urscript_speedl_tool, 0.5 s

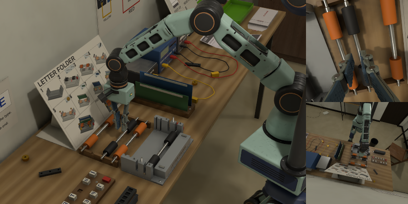R -122 1062 1331, 0 100 -1, -89 0 46, 16. Base. Camera 1150, 0 58 81, 100 0 0

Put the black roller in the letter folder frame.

speedl(in_tool([0.000, 0.009, 0.005, 0.00, 0.00, 0.00]), a=5)
rq_move(225)
set_base([0.000, 0.000, 0.000])
